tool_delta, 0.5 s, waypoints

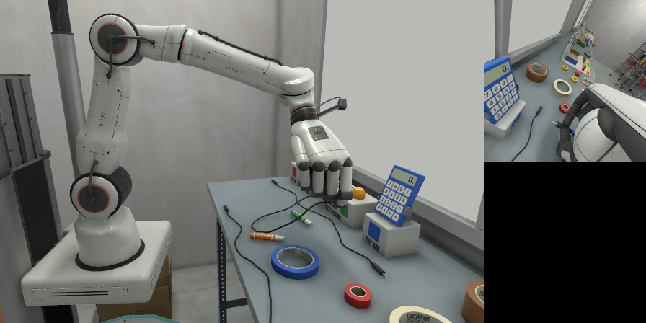R 199 277 614, 11 99 2, 16 0 -99, 0, tips 24 55 153, 26 79 155, 9 64 89, -15 61 79, -31 60 72. Base. Camera 401, 0 27 96, 100 0 0

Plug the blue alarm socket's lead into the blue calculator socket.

R498507574500501497500t505522487i505479487m500500500r500500500l501500500 B500500500
